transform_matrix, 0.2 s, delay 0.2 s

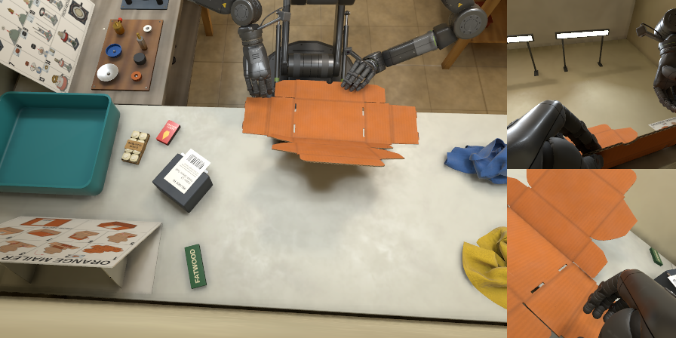R 472 -193 829, 7 12 -99, 98 17 9, 30, tips 15 23 125, 21 67 126, 4 69 126, -12 69 122, -27 78 110. L 413 61 763, 79 -60 -11, -13 1 -99, 0, tips 15 -40 124, 19 -52 125, 5 -53 125, -13 -54 122, -28 -54 109. Base. Camera 1103 -159 1709, -37 -6 -93, -6 100 -4
right matrix: -0.183 0.981 0.067 0.472 0.977 0.174 0.123 -0.193 0.109 0.088 -0.990 0.829; gripper: 0.030; thumb: 0.015 0.023 0.125; index: 0.021 0.067 0.126; middle: 0.004 0.069 0.126; ring: -0.012 0.069 0.122; little: -0.027 0.078 0.110
left matrix: -0.595 -0.129 0.794 0.413 -0.801 0.009 -0.599 0.061 0.070 -0.992 -0.109 0.763; gripper: 0.000; thumb: 0.015 -0.040 0.124; index: 0.019 -0.052 0.125; middle: 0.005 -0.053 0.125; ring: -0.013 -0.054 0.122; little: -0.028 -0.054 0.109
base: 0.000 0.000 0.000

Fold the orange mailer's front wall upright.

right matrix: -0.188 0.980 0.065 0.472 0.976 0.179 0.120 -0.194 0.106 0.086 -0.991 0.829; gripper: 0.018; thumb: 0.015 0.030 0.124; index: 0.021 0.063 0.125; middle: 0.004 0.064 0.125; ring: -0.012 0.065 0.122; little: -0.028 0.068 0.109
left matrix: -0.595 -0.134 0.792 0.413 -0.800 0.006 -0.600 0.061 0.076 -0.991 -0.110 0.762; thumb: 0.021 -0.077 0.103; index: 0.019 -0.031 0.115; middle: 0.005 -0.043 0.119; ring: -0.012 -0.048 0.119; little: -0.027 -0.051 0.108
